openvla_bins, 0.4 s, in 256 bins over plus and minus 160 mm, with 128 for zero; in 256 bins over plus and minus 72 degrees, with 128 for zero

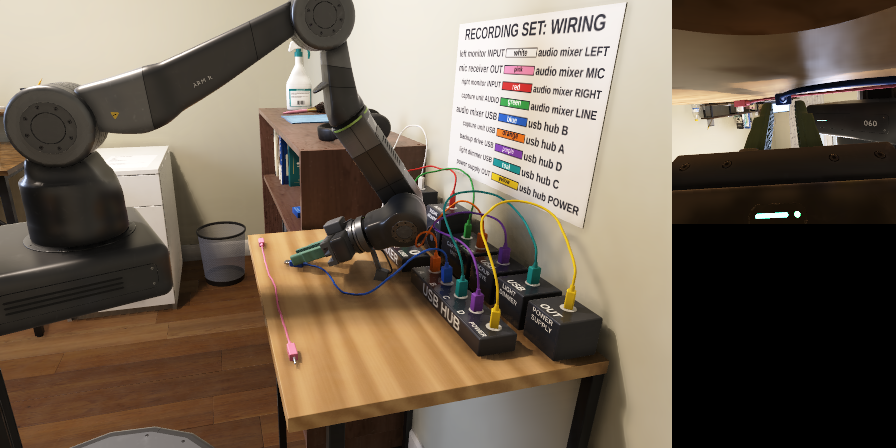R -71 63 923, -88 31 37, -27 32 -91, 23. Base. Camera 1153, 0 -94 -34

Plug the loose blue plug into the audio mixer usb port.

127 131 129 128 128 128 0 128 128 128
